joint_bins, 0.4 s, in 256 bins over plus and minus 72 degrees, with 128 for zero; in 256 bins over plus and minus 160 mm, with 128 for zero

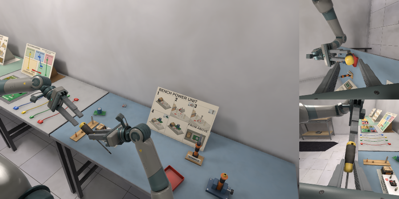R joints 41 34 -22 128 -80 78 -9, 461 -41 280, -5 91 -42, 98 -3 -19, 26. L joints 83 56 -73 123 -51 49 -119, 474 60 325, -11 -88 -46, -15 47 -87, 57. Torso joints 737. Base. Camera -12 -510 938, 75 32 -58, 42 -91 5

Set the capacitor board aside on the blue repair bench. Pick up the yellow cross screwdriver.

128 128 128 128 128 128 128 33 128 125 126 130 123 124 132 113 128 128 128 128
